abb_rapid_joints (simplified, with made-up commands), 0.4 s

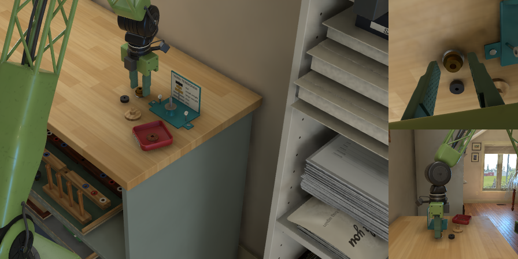R joints -6 30 119 1 31 19, 716 72 16, 0 1 -100, -24 -97 -1, 42. Torso joints 470. Camera -538 -833 1130, 67 39 -63, 52 -86 3
MoveAbsJ [-6.2,29.6,119.1,0.6,31.2,19.3], v10, fine, tool0;
g_MoveTo 42.4;
Set_torso [470.1];

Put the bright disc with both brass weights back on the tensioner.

MoveAbsJ [-6.2,30.6,119.7,0.6,29.6,19.3], v40, fine, tool0;
